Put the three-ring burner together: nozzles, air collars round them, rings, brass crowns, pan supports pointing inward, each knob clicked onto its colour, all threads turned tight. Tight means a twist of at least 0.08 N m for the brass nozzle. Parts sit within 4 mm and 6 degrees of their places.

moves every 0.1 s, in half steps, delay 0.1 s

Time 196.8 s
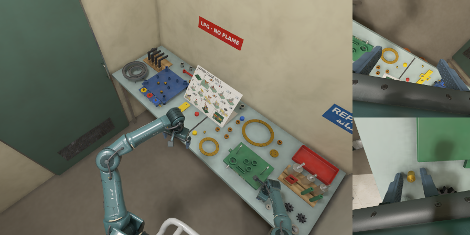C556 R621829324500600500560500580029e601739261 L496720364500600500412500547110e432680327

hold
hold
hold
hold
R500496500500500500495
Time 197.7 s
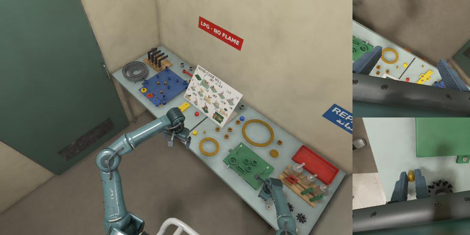C556 R621817325500600500558500581015e605731258 L496720364500600500412500547110e432680327

R451416521500456500500e500442500
R431442531499434502500
R419470537500426500500
R417490537500424500500
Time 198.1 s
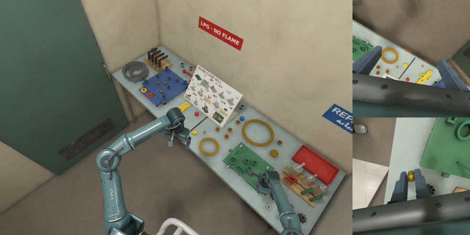C556 R607803331500600500518500598015e603722260 L496720364500600500412500547110e432680327

R418500538500422500500
R418502538500422500500
R418502538500424500500
R417502537500424500500
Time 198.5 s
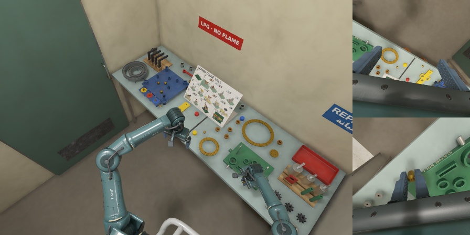C556 R589803339500600500459500591015e596724268 L496720364500600500412500547110e432680327

R417502537500424500500
R418500538500424500500
R423502535500428500500
R427502533500432500500
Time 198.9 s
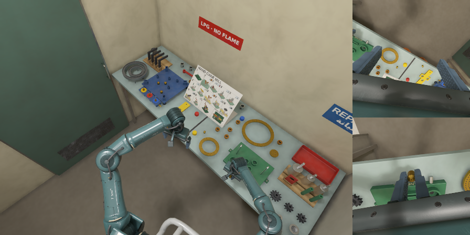C556 R570804347500600500416500554015e585727277 L496720364500600500412500547110e432679327

R441502528500444500500
R455502519500458500500
R477500510501476498500
hold
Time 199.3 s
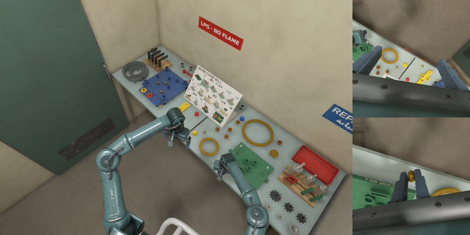C556 R560804352500600500403500524015e577729281 L496720364500600500412500547110e432679327

hold
R500500500
hold
B503501501
B507504503
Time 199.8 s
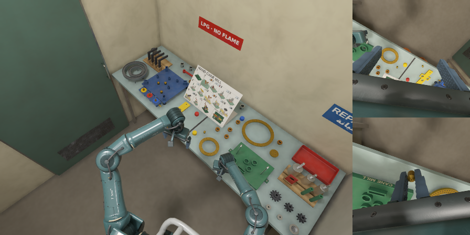C556 R560804352500600500403500524015e577729282 L496720364500600500412500547110e432680327

B513507505
B518510507
B523513509
B528516510
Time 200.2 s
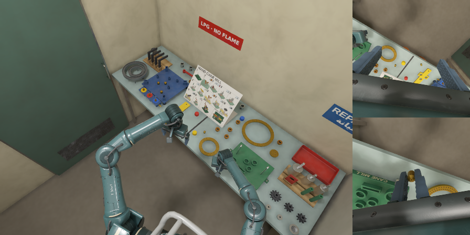C556 R558804361500600500402500522015e575729292 L493720371500600500411500545110e429680335

B533518512
B537520514
B541523516
B544525517
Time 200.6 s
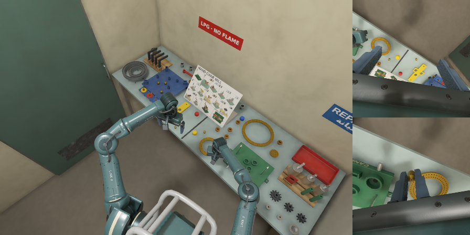C556 R552804381500600500402500518015e572729315 L487720389500600500409500542110e424680351

R499500502 B547527518
B551529520
B554531521
B556532522
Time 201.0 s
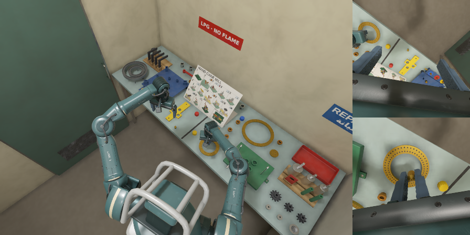C556 R542804410500600500401500512015e565729346 L476720413500600500407500536110e416680373

B558533522
B560533523
B561534523
B561535524
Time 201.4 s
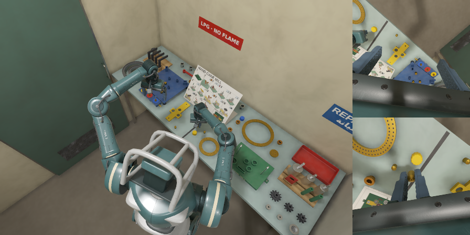C556 R528804444500600500400500505015e555729382 L462720443500600500404500530110e404680398

B562536524
B563536524
B562535523
B560534523
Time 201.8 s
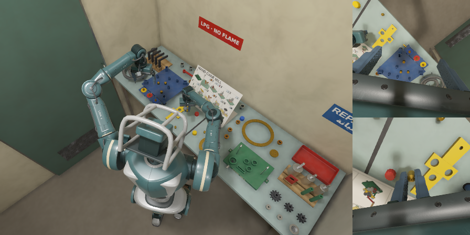C556 R510804478500600500400500498015e542729419 L444720473500600500403500522110e390680424

B559533523
B557532522
B555531521
B552530520
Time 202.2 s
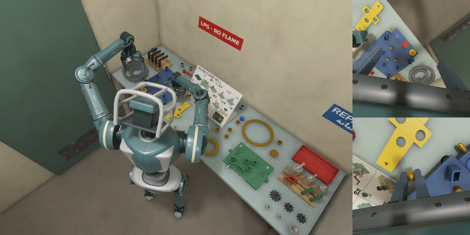C556 R491804510500600500400500491015e527729452 L426720499500600499401500515110e376680446

B549528519
B546526518
B542524517
B539522515
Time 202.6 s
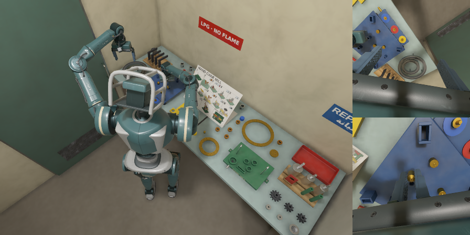C556 R473804534500600500401500485015e514729478 L409720520500600499400500510110e362680464

B535519513
B530516511
B525514510
B520511508
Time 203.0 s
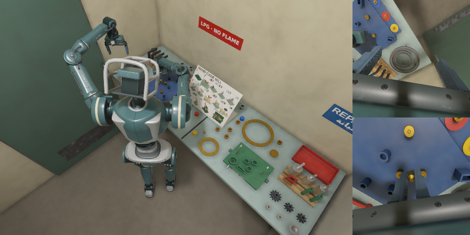C556 R461804551500600500402500481015e504729494 L397720534500600499400500506110e353680475

B516509506
B510506504
B505503502
hold
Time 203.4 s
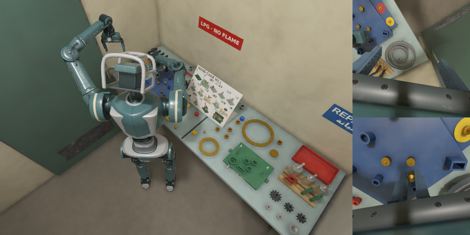C556 R455804557500600500402500479015e500729500 L391720540500600499400500504110e350680479

hold
hold
hold
hold
R501506498
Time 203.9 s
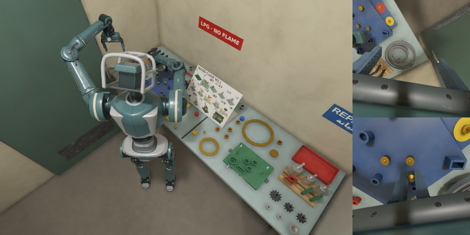C556 R455804557500600500402500479015e500729500 L392720539500600500400500504110e350680479

R501514496
R502516494
R502516494
R501516496
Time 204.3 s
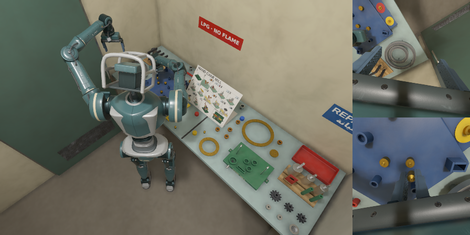C556 R455807556500600500402500479015e501730500 L392720539500600500400500504110e350680479

R501516496
R501514496
R502514497
R501516498
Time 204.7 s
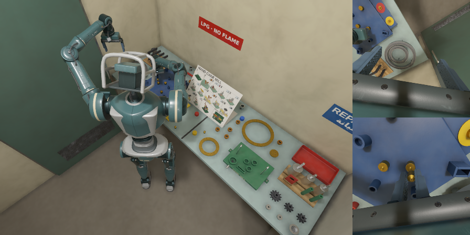C556 R455810555500600500402500479015e501732500 L392720539500600500400500504110e350680479

R501516498
R498514499
R500514500
hold
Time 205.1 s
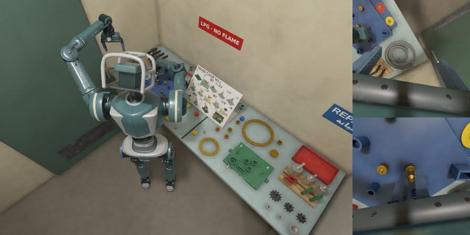C556 R455812555500600500402500479015e501733500 L392720539500600500400500504110e350679479

hold
R501510498
R500504497
hold
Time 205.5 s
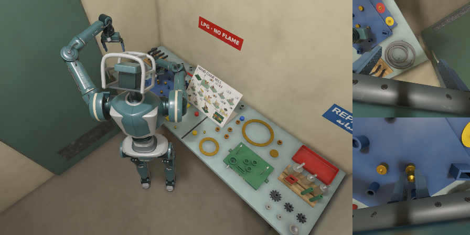C556 R455812555500600501402500479015e501733500 L392720539500600500400500504110e350680479

hold
hold
hold
R501506498
R501508498
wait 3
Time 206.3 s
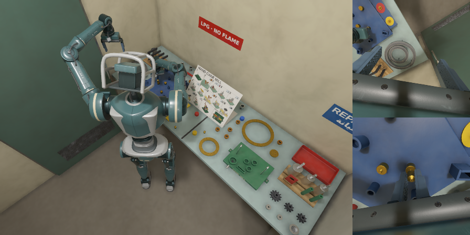C556 R455812555500600501402500479015e501733500 L392720539500600500400500504110e350679479

hold
R500510497
R500508497
R498508499
R500508500
R502508501
hold
R503508500
hold
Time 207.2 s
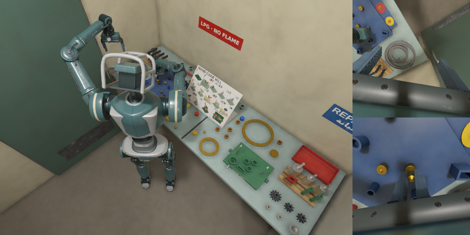C556 R455812555500600500402500479015e501733500 L392720539500600500400500504110e350680479

R504508498
hold
R505508496
R504508495
